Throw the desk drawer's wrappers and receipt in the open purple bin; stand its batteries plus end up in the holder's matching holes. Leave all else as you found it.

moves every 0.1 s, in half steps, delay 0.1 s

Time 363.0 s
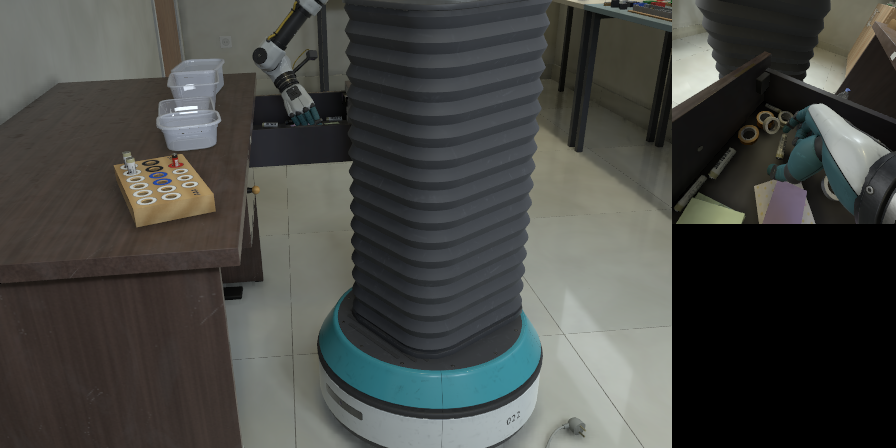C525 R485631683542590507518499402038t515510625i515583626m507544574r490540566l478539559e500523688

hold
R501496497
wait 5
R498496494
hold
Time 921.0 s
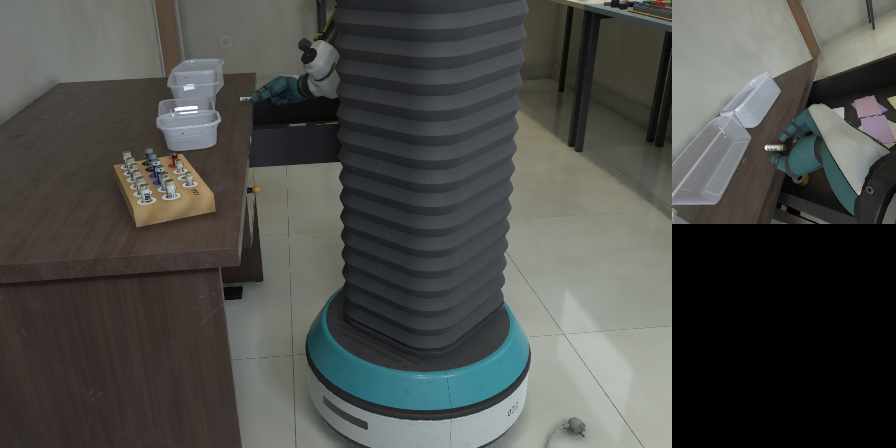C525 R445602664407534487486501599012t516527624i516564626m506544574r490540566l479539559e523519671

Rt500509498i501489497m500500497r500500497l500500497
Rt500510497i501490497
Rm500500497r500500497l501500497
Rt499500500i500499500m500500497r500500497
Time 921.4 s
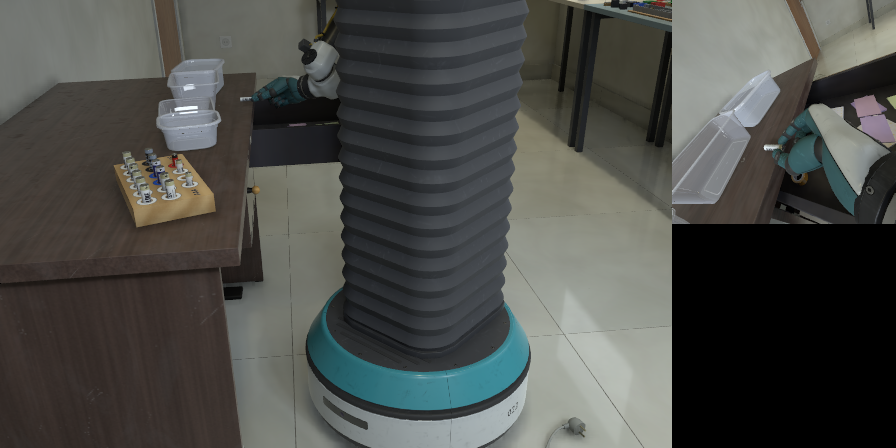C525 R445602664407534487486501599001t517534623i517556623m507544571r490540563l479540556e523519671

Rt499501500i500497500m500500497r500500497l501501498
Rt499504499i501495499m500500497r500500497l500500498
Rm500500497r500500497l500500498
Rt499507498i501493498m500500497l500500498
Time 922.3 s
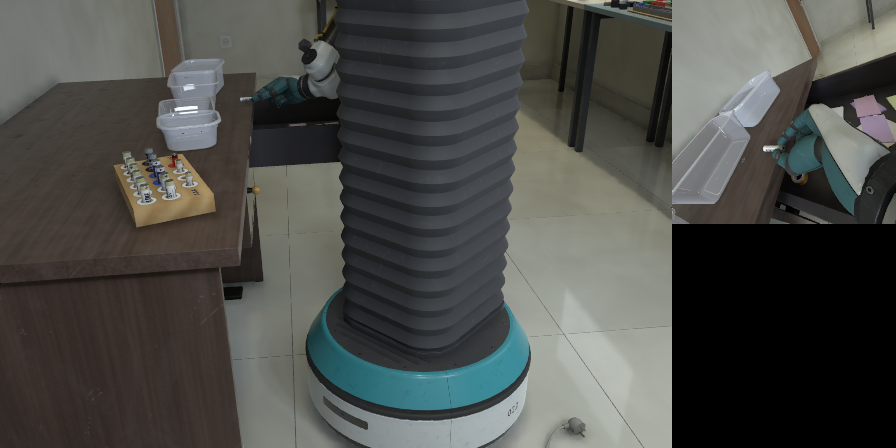C525 R445602664407534487486501599001t517534623i517554624m507545563r490541557l478542551e523519671

R499496498
Rr500502499
hold
Rt499504499i500497499
Rt500501500i500499500m500500501r500500501l500500501
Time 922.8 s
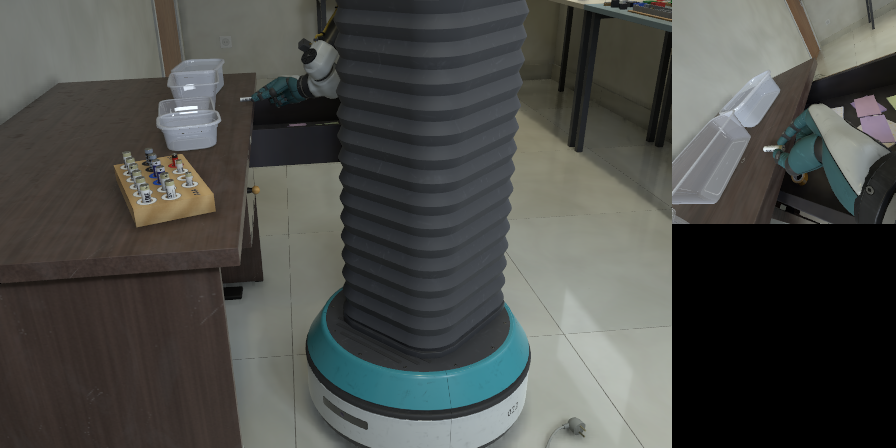C525 R445602664407534487486501599001t516534623i517554624m507545563r490543556l478542551e523519671

Rm500499502r500499502l501499502
Rm500499503r500499502
Rt500502500l501499502
Rr500500501
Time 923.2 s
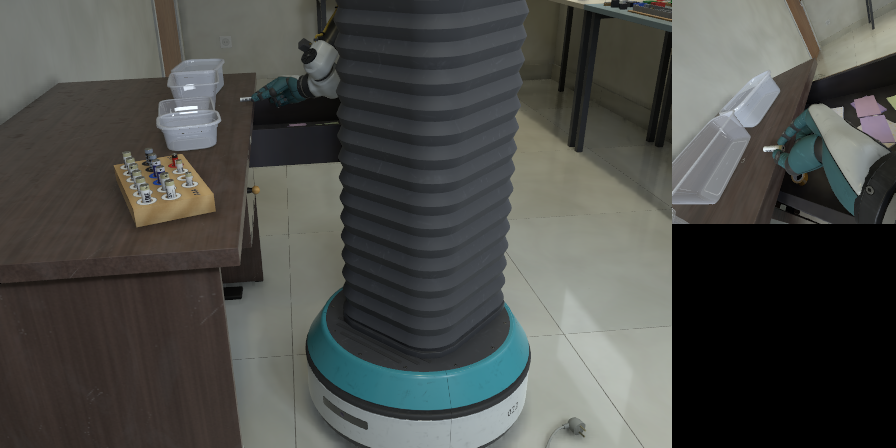C525 R445602664407534487486501599002t516533623i516555624m507544566r490542558l479541553e523519671

Rm500500501
Rt499503499i500497499
hold
R499496498
Rt500502500
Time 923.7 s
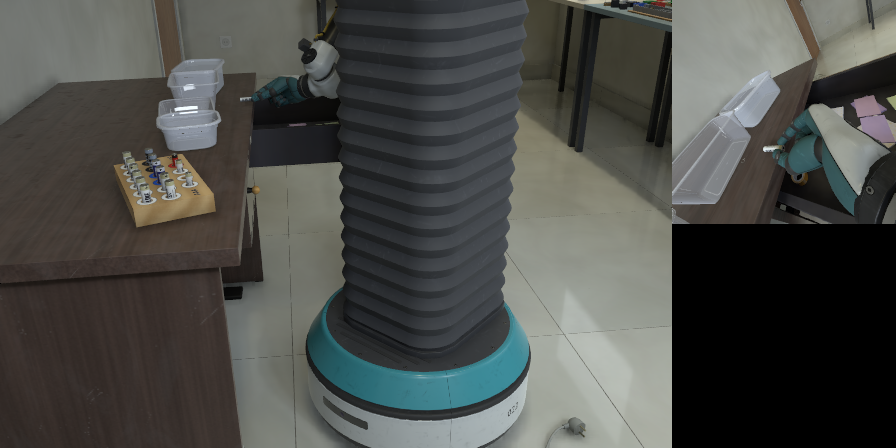C525 R445602664407534487486501599001t516533623i516555624m507544566r490542559l479540554e523519671

R501494497
R501494497
R501492497t500503499
R499490498t501504499
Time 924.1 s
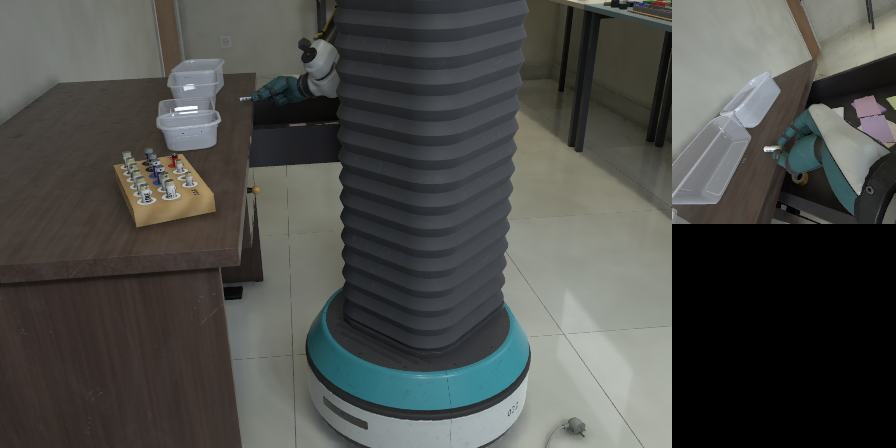C525 R445601664407534487486501599001t516533624i516555624m507544566r490542559l479540554e523519672

hold
hold
Rt500503499
hold
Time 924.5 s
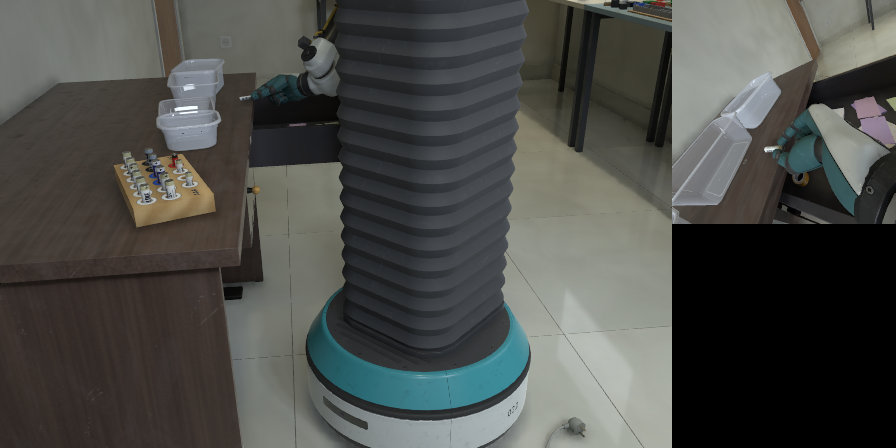C525 R445601664407534487486501599001t516534624i516555624m507544566r490542559l479540554e523518672

hold
R501496497t501504499i501495499
Rm500500499r500500499l500500499
hold
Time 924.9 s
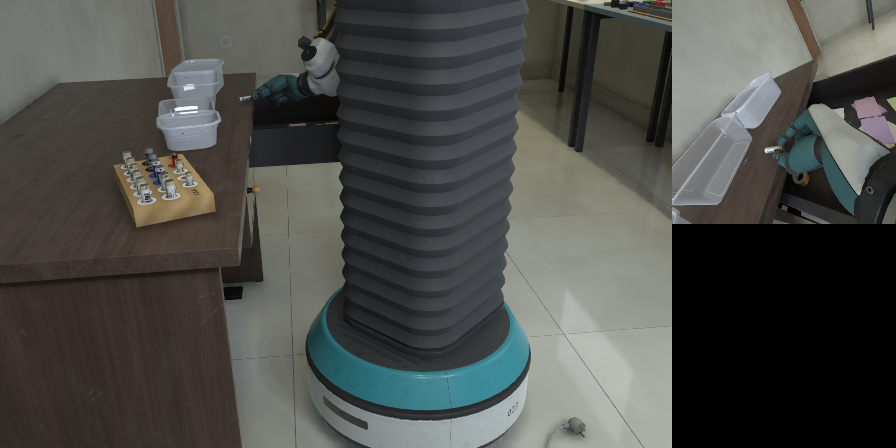C525 R445600664407534487486501599001t516534624i517554625m507544566r490542559l479540553e523518672

Rt501505499i501495498l500501499
Rm500500499
hold
Rr500501499
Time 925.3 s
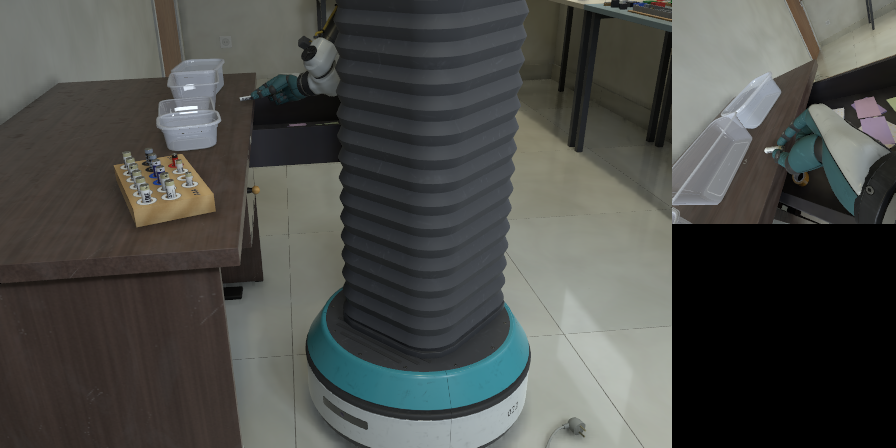C525 R445600664407534487486501599000t517534624i517554624m507544565r490542558l478541552e523518672

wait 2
R499478498
R499460492501496502500
R492452468506474508500
R487458442510450517500t501507498i501494498m500500499l500500499
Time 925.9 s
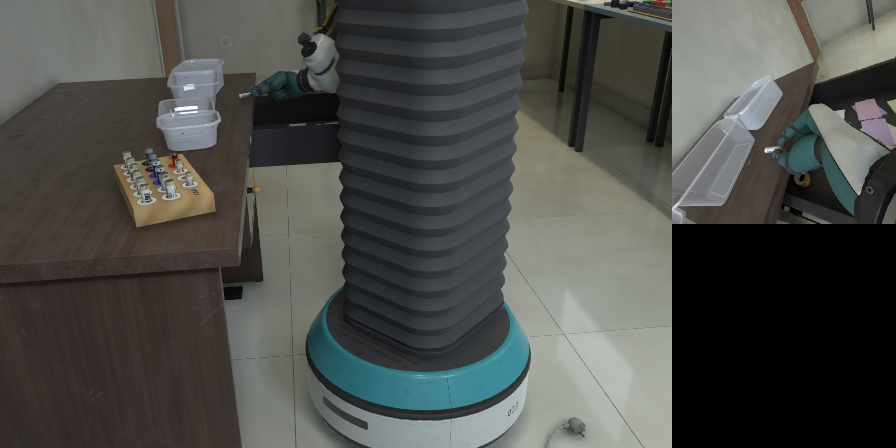C525 R445596663407534485484501599000t517534624i517554624m507544565r490543557l478541552e523515675

R485464417515432524500t501509497i501492497r500500499
R484468402518426525500t501510497i501491496m500501498
R486472392522426525500t501511497i501489496
R488472385525426526500t501512496i502488495
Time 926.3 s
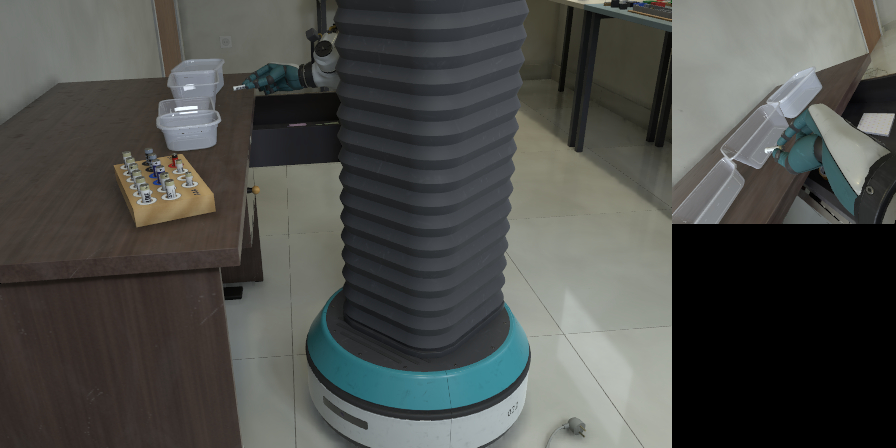C525 R442588643420524445440483579000t517534624i517553624m507545563r490543557l478541551e529516673

R490472380528428527500t501513496i502487495r499501499
R489472378527432530500t499510497
R489472373526434532500
R488474367526434532500t498500502i499503503m499498512r500497510l501498508
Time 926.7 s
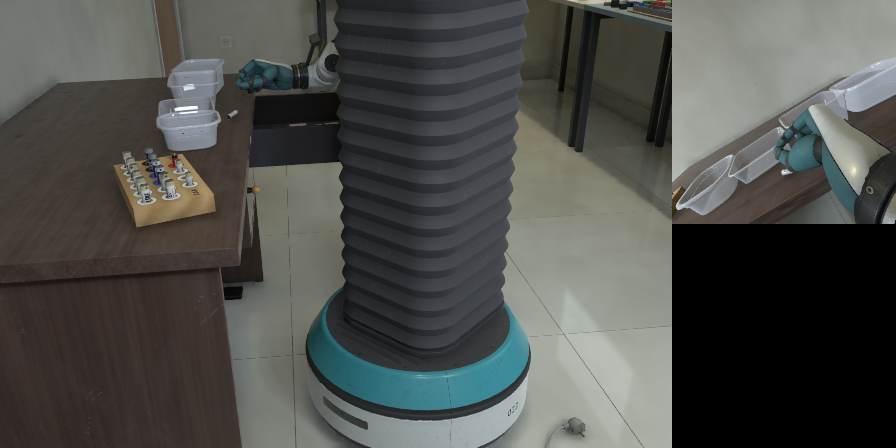C525 R441584622444523420420462545000t517539623i517549623m507545563r490543556l478541551e527521668

R490474366526438534500t499500502
R491476364527438536500t499502501i500500501
R493476363529440540500t499504500
R495484401522456530500t500507497i501492497m500500499r500500499
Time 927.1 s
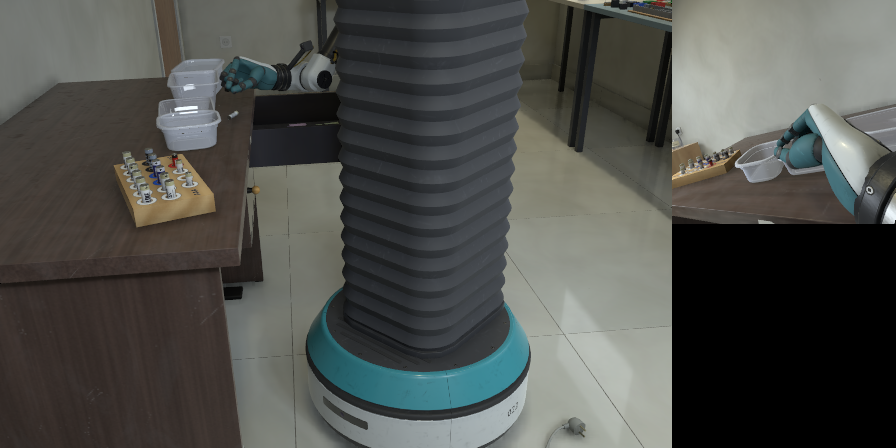C525 R440580596474529408421439503000t515539625i516552626m506543574r490540566l479539559e519527661

R497490449t501513495i502486495m500500497r500500497l500500497
R501498488t501505498i501494498l501500497
Rm500500497r500500497
R501498502t501504499i501497499m500500497r500500497l500501498
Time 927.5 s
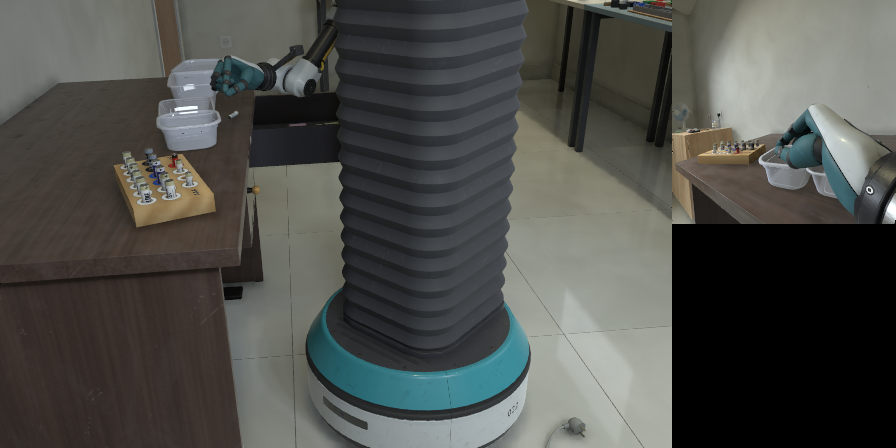C525 R440579587484534407428431487000t515539624i517550625m506543571r490540563l479539557e516529660

R505506522498500495500t500504499i500499500r500501498
R513514549497500488500m500501500r500501500l500500501
R524526583496498482500t500505498i500498499m500500501r500500502
R531530609495498478500t501505498i501496498m501500500r500500501l501500500
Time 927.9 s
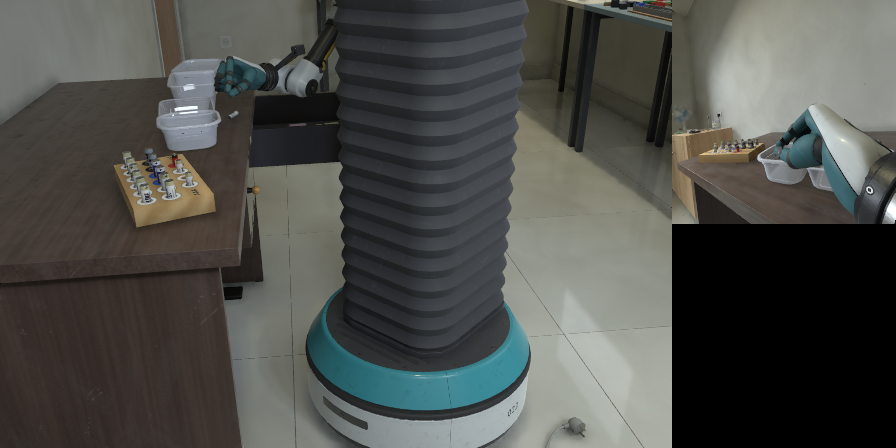C525 R443581595487533407424436488000t515540624i517551626m506544570r490541562l478540556e516527663

R537534630497498475500i501496499m500500499r500500499
R540534638501500473500
R540530638507500473500m500500499l500500499
R539528636509502472500
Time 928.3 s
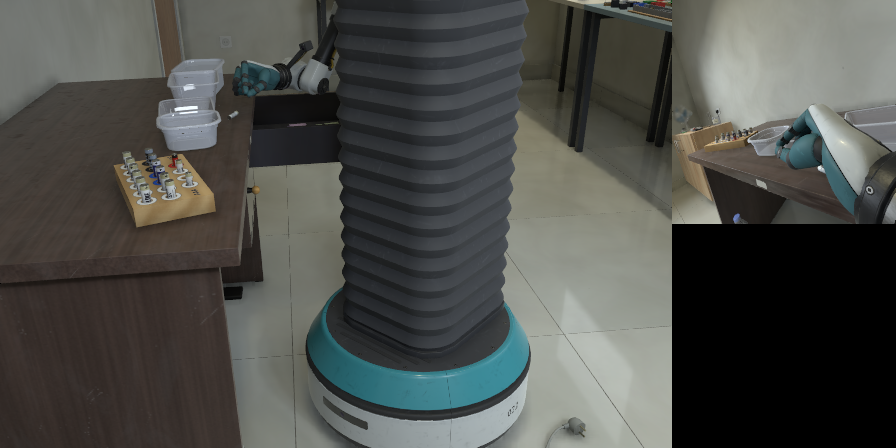C525 R449588619492534406415448488000t515540624i517551626m506544569r490541561l479540556e515521671

R540526638515502469500
R539524636518502468500r500501499
R541522640523504468500
R540520638525504469500
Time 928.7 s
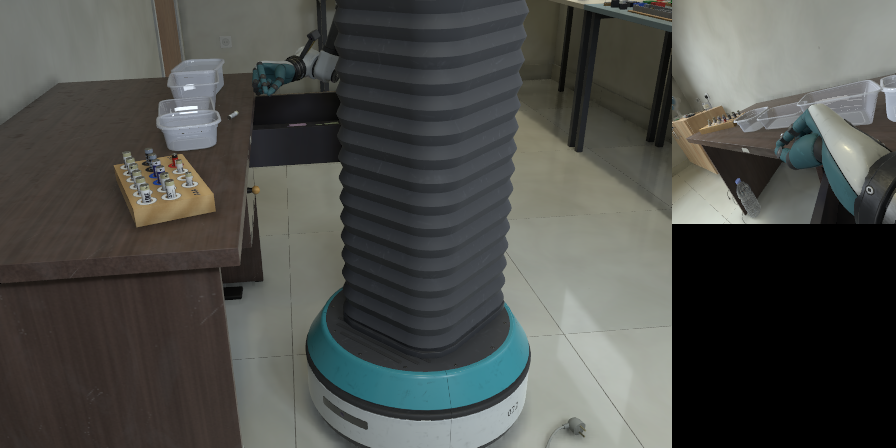C525 R458594650500546411406471485000t515540624i517551626m506544569r490541561l478540555e515514677

R539518631529506467500i501497499
R535514622530506469500
R530508605528506474500t500504499
R524506583524504480500
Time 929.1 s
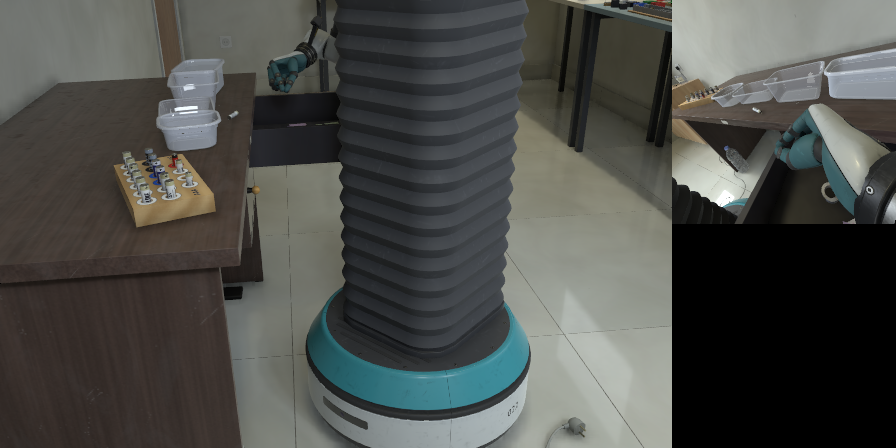C525 R465598672507559420401491485000t515539624i518550625m506544569r490542560l478540555e514509682

R517502558518502485500i500499499
R512500536513502490500t500504499r500500501
R506496517t500503499i500501500m500500501r500499501l500500501
Ri500501500r500499502
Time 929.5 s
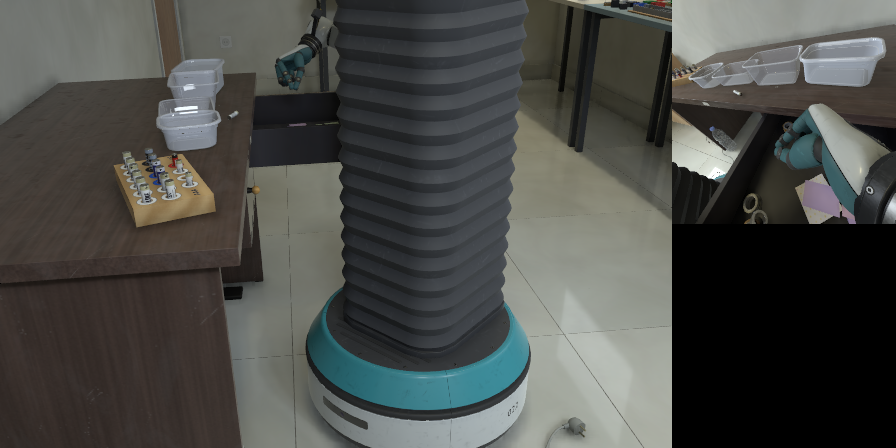C525 R468600684511567427401502487000t515538624i518549625m506544569r490541561l478540555e513508683

R501496497m500500502l501500502
hold
hold
hold
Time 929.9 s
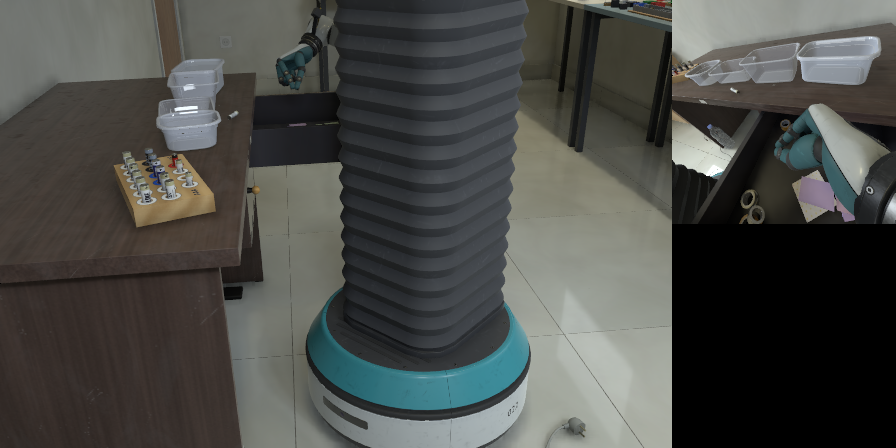C525 R468600685511567427401502487000t514538624i518549625m506544571r490541563l479540557e513508683

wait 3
R501492493
Rt500503498
hold
Rt500504498
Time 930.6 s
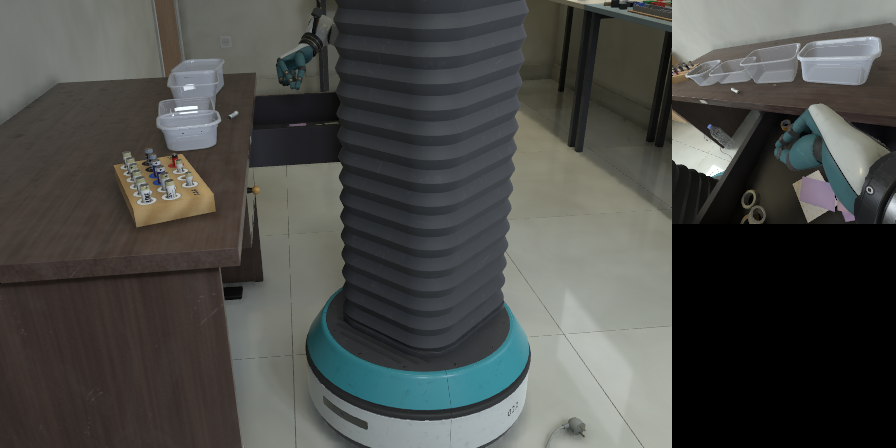C525 R468599684511567427401502487000t514538624i518549625m506544570r490541563l479540557e513507683

Ri500500499m500500499r500500499l500500499
Rm500500498
R495492489502498505500t500501500i500504501m500500499
R487490475505492520500t500490501i498517503m500500502r500500501l500499501
R475484459508486538500t500477500i498530502m500500504r500500502l500499503
R462480440514482555500t500475500i498532500m500500504r500500504
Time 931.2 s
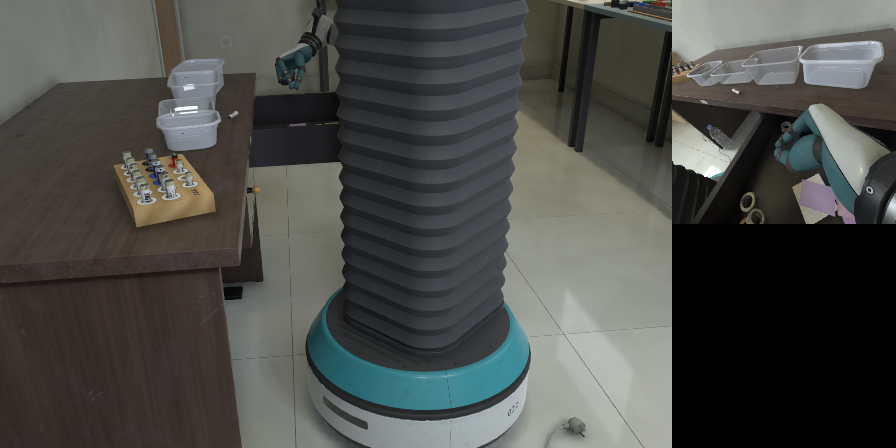C525 R467599682508569428402495483003t514532624i517556627m506543571r490540563l479539557e514505684

R454476426521482565500i499520498m500500503r500500502
R450474417525484570500t500493500i499508498r500500502
R451472415529488568500
R450472413534492566500t501500500
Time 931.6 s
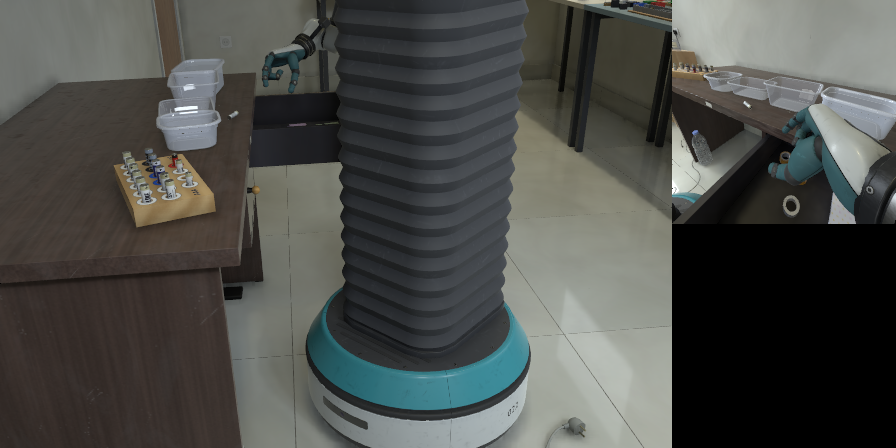C525 R455595667480578440417454467037t514511624i515582626m506543574r490540566l479539559e515500688

R452472412538496560500t501501500i500499500
R455474410542498554500
R461476412545498546500
R463480413548496538500t500501500i500499500
